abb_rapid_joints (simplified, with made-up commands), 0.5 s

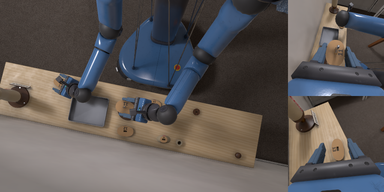R joints 14 4 76 130 83 97, 398 -472 72, -18 -74 -65, -97 24 0, 68. L joints -22 11 104 46 -91 122, 458 -107 273, 0 -77 -64, -100 1 0, 55. Torso joints 743. Base. Camera 490 -17 1389, -8 -2 -100, -20 98 0
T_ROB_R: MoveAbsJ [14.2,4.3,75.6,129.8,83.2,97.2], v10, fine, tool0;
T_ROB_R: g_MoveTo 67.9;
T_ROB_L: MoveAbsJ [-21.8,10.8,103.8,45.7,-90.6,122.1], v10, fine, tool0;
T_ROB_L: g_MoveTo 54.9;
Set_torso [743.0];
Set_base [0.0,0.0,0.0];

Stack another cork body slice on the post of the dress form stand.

T_ROB_L: MoveAbsJ [-21.7,8.8,97.3,46.0,-84.7,116.1], v100, fine, tool0;
T_ROB_L: g_MoveTo 66.8;
Set_base [0.0,-0.1,0.0];
